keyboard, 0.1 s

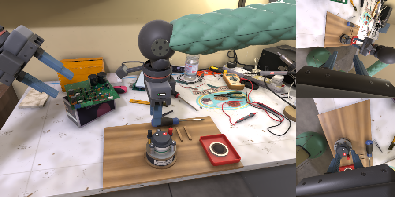R 22 346 428, 0 100 0, -16 0 99, 34. L -196 220 387, 70 71 12, 70 -71 12, 50. Camera 1261, 0 56 83, 100 -1 0

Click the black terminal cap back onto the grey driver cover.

R> d19 r11 w2 z36
